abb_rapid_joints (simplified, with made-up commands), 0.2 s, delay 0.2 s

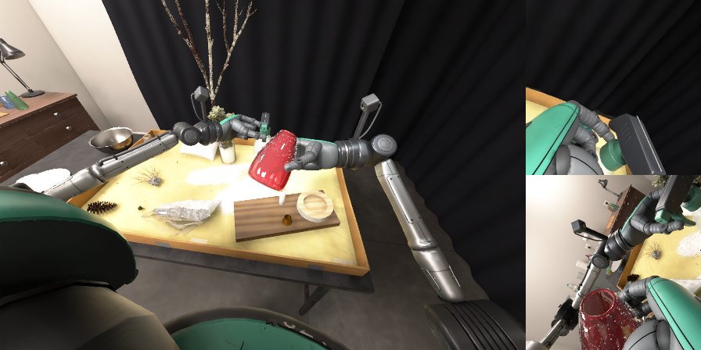R joints 36 12 -32 94 109 -79 45, 345 99 367, -84 54 9, 50 82 -27, 68, tips 15 6 124, 21 87 125, 4 91 125, -12 88 122, -28 85 109. L joints 20 65 -24 111 80 -22 71, 539 198 309, 29 -92 -27, -94 -32 8, 38, tips 14 -10 125, 14 -80 125, 6 -45 63, -10 -43 56, -22 -42 51. Torso joints 433. Base. Head 20 44. Camera 79 29 592, 67 25 -70, 34 -94 0
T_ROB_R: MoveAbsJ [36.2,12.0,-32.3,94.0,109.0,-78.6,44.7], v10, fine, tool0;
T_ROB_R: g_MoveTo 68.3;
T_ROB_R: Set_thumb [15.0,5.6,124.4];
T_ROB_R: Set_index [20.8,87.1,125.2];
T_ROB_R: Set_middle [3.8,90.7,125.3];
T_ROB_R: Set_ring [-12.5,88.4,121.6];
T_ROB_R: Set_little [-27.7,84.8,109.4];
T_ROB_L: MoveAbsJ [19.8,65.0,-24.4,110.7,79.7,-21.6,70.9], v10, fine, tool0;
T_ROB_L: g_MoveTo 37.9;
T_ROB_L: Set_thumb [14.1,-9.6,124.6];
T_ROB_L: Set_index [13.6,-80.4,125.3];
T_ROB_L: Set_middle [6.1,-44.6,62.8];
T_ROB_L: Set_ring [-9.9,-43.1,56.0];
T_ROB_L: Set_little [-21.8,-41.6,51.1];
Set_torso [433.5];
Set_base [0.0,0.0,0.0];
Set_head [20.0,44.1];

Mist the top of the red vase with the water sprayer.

T_ROB_R: MoveAbsJ [36.1,12.0,-32.4,94.1,108.9,-78.6,44.7], v10, fine, tool0;
T_ROB_R: g_MoveTo 53.5;
T_ROB_R: Set_thumb [15.4,28.7,122.4];
T_ROB_R: Set_index [20.2,74.1,125.0];
T_ROB_R: Set_middle [4.6,81.8,124.7];
T_ROB_R: Set_ring [-12.3,84.2,121.6];
T_ROB_R: Set_little [-27.7,85.1,109.4];
T_ROB_L: MoveAbsJ [-8.8,58.5,3.0,116.5,39.5,-25.1,104.7], v600, fine, tool0;
T_ROB_L: g_MoveTo 22.7;
T_ROB_L: Set_thumb [15.9,-24.2,123.6];
T_ROB_L: Set_index [16.1,-65.5,123.5];
T_ROB_L: Set_middle [6.1,-44.6,62.7];
T_ROB_L: Set_ring [-10.0,-43.2,55.6];
T_ROB_L: Set_little [-21.4,-41.7,51.7];
Set_base [0.1,0.2,0.0];
